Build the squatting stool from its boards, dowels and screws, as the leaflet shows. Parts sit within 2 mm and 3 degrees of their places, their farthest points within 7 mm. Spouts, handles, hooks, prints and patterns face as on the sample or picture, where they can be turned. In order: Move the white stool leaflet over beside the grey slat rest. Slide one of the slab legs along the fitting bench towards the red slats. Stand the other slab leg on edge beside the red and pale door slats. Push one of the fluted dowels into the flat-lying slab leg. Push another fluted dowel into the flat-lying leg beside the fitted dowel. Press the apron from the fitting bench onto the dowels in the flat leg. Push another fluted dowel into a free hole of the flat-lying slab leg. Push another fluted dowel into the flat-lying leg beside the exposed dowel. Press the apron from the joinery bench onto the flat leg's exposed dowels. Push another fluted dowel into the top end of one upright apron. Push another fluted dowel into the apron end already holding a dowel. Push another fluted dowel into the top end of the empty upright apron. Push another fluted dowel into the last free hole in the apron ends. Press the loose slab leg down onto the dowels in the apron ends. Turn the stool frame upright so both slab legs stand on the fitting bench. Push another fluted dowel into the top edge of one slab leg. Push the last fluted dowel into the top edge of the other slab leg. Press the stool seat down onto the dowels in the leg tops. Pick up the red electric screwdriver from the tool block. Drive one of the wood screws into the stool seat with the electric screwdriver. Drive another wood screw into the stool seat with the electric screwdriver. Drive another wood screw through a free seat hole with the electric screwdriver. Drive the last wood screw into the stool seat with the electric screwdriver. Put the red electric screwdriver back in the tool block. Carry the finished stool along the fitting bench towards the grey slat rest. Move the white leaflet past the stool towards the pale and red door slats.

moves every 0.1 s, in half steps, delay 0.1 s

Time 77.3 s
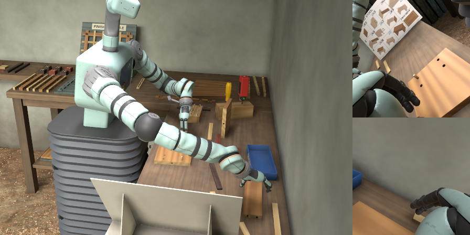C524 R573705560509591541598500480081t513493604i518587605m503587605e478639545 L511699663501600494499506600018t513476604i518446605m503445605e491678752

L506498603
L504498602
L506498603503500500500e450458570
L504496602e448456563
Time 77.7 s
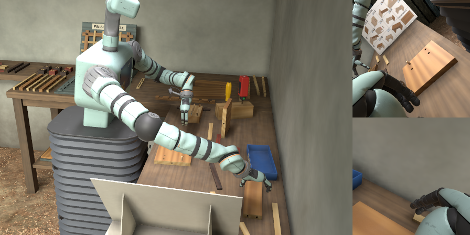C524 R573705560509591541598500480081t513493604i518587605m503587605e478639545 L513699685501600494499506600018t513476604i518446605m503445605e481669771

L504496599504500501500e449452556
L504496602e447450549
L504498602e448452542
L505498600e451456535
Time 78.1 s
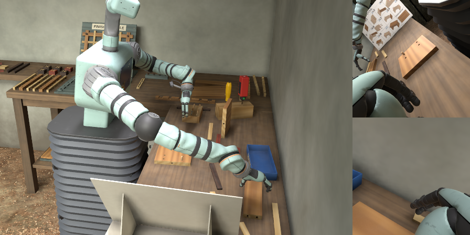C524 R573705560509591541598500480081t513493604i518587605m503587605e478639545 L514698708500600496499504600018t513476604i518446605m503445605e468659785

L505496600503500500500e455460527
L504496593e462466520
L503498582e470474513
L503498561503500500500e481486507
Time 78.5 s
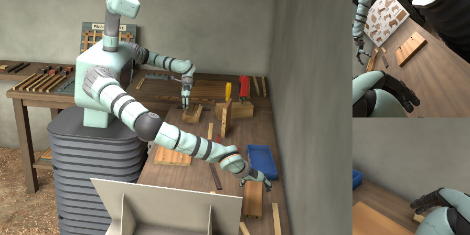C524 R573705560509591541598500480081t513493604i518587605m503587605e478639545 L515698729501600497499503600018t513476604i518446605m503445605e457650791

L501498535e492490503
L500498516e499494502
L499498504e503500500
hold
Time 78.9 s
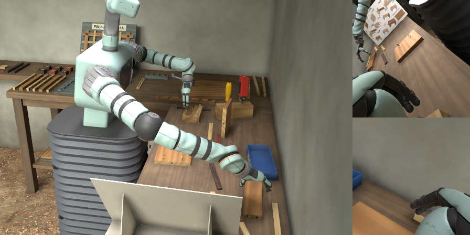C524 R573705560509591541598500480081t513493604i518587605m503587605e478639545 L516698736501600498499502600018t513476604i518446605m503445605e453647792

hold
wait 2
L496498499
hold
L498498499
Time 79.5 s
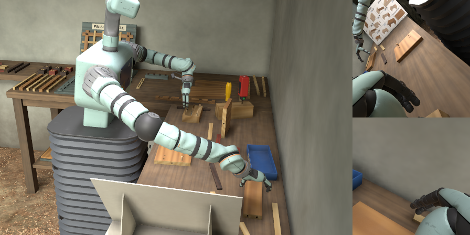C524 R573705560509591541598500480081t513493604i518587605m503587605e478639545 L515698735501600498499502600018t513476604i518446605m503445605e453647792

L498498499
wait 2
L497506500502500501500
L498518499
L500532500
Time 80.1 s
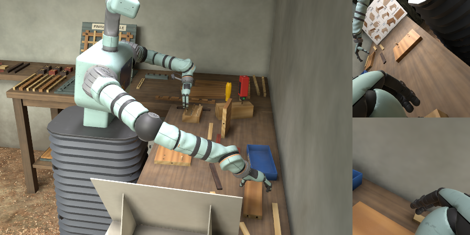C524 R573705560509591541598500480081t513493604i518587605m503587605e478639545 L515700735500600498499502600018t513476604i518446605m503445605e454647792

L500540500
L500532500
L500520500
L497508500
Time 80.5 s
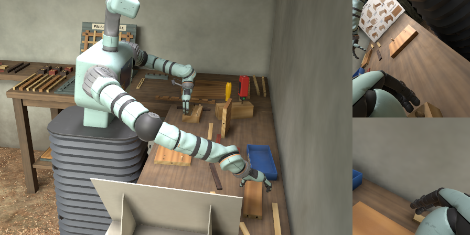C524 R573705560509591541598500480081t513493604i518587605m503587605e478639545 L516708735500600498499502600018t513476604i518446605m503445605e454653790

hold
hold
Lt500498500i500503500m500503500
Lt500496500i500505500m500505500
Lt500496500i500505500
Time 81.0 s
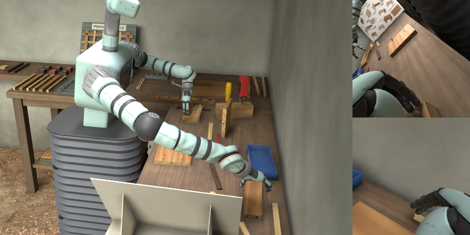C524 R573705560509591541598500480081t513493604i518587605m503587605e478639545 L516708735500600498499502600015t513475604i518447605m503447605e453654790

Lt500496500i500506500m500505500
Lt500496500i500506500m500505500
Lt500496500i500506500m500505500
L498498499t500496500i500505500m500505500
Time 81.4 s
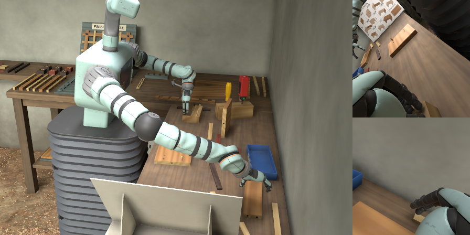C524 R573705560509591541598500480081t513493604i518587605m503587605e478639545 L516708735500600498499502600004t513470604i518454606m503453605e453654790

Lt500495500m500505500
Lt500497499i500503499m500501499
Lt500494497i499504498m501501498
hold
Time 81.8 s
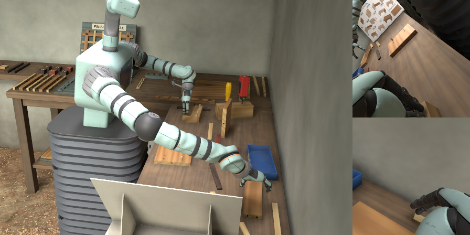C524 R573705560509591541598500480081t513493604i518587605m503587605e478639545 L516708735500600498499502600000t513469605i518459605m503455606e454654790

Lt500492498i500502499m501505498
Li501499500m500507498
Lt501493499i500502500m500506499
hold
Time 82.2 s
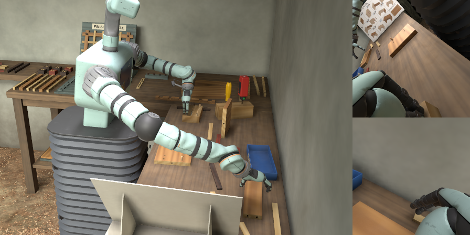C524 R573705560509591541598500480081t513493604i518587605m503587605e478639545 L516709735500600498499502600000t512468605i518462604m503455606e454654790

Lt501494498
Li500501500m500504498
L497494500
L497486500t501495499
